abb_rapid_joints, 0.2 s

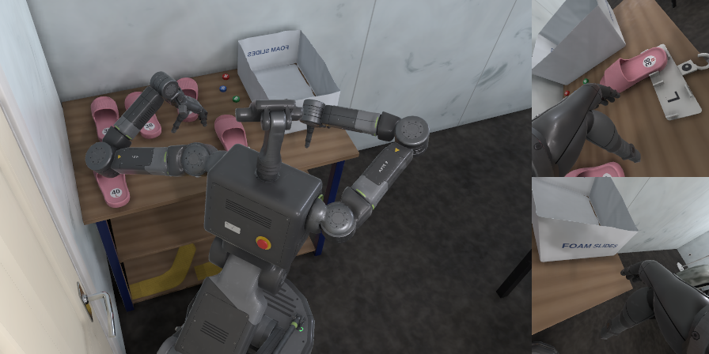R joints 122 18 -96 118 -107 87 -79, 433 11 166, 0 0 -100, 100 0 0, 96, tips 15 -12 123, 21 106 124, 4 106 125, -13 107 122, -28 104 102. L joints -39 64 73 130 95 -91 -13, 278 426 119, -15 10 -98, -85 49 18, 96, tips 16 13 123, 22 -106 124, 4 -107 125, -13 -106 121, -27 -102 104. Torso joints 188. Base. Camera -798 -386 1487, 57 26 -78, 48 -88 5
T_ROB_R: MoveAbsJ [121.7,17.8,-96.3,117.7,-106.9,87.0,-78.8], vmax, fine, tool0;
T_ROB_R: g_MoveTo 96.0;
T_ROB_R: Set_thumb [15.0,-12.0,123.1];
T_ROB_R: Set_index [21.1,105.6,124.2];
T_ROB_R: Set_middle [4.0,106.3,125.3];
T_ROB_R: Set_ring [-12.5,106.7,121.6];
T_ROB_R: Set_little [-28.1,104.4,102.2];
T_ROB_L: MoveAbsJ [-38.7,63.6,72.5,129.6,95.4,-91.5,-12.7], vmax, fine, tool0;
T_ROB_L: g_MoveTo 96.0;
T_ROB_L: Set_thumb [15.6,12.7,122.8];
T_ROB_L: Set_index [21.6,-106.4,123.8];
T_ROB_L: Set_middle [3.9,-106.8,125.5];
T_ROB_L: Set_ring [-13.0,-106.4,121.0];
T_ROB_L: Set_little [-27.5,-101.8,103.6];
Set_torso [188.4];
Set_base [0.0,0.0,0.0];

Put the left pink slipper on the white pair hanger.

T_ROB_R: MoveAbsJ [121.6,16.9,-96.4,116.9,-106.9,87.0,-78.9], vmax, fine, tool0;
T_ROB_L: MoveAbsJ [-38.8,63.6,72.2,128.8,95.3,-91.2,-13.5], vmax, fine, tool0;
T_ROB_L: Set_thumb [15.7,13.3,122.5];
T_ROB_L: Set_index [21.7,-106.3,123.8];
T_ROB_L: Set_ring [-13.0,-106.6,121.0];
T_ROB_L: Set_little [-28.1,-104.6,101.8];
Set_base [-0.4,-0.7,0.0];
